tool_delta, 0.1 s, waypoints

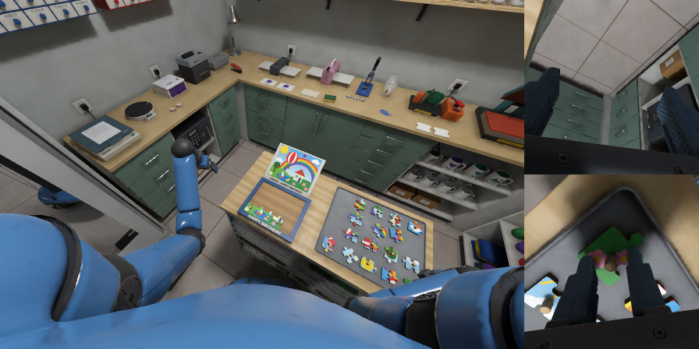R 581 785 49, 0 100 0, -84 0 -55, 30. L -270 653 515, 4 94 34, -99 0 12, 94. Base. Camera 822, 0 81 59, 100 0 0

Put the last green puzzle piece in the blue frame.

R500500509500500499500 L500500500 B500500500
